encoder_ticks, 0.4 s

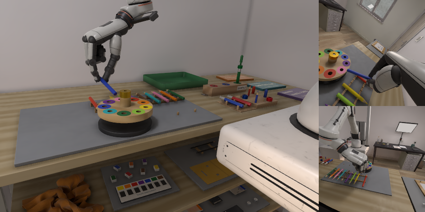R joints -9 40 82 -108 -80 92, 631 258 113, -6 12 -99, -10 99 13, 0, tips 21 53 177, 23 80 178, 9 64 89, -14 60 80, -31 59 73. Torso joints 507. Base. Camera -51 464 273, 79 -50 -35, -52 -85 4
1947,2506,2982,820,1140,3100,0,21,53,177,23,80,178,9,64,89,-14,60,80,-31,59,73,507,0,0,2048

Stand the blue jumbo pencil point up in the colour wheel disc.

1968,2363,3192,960,1140,2706,0,23,65,173,25,69,174,9,64,88,-14,60,79,-30,59,73,506,0,0,2048
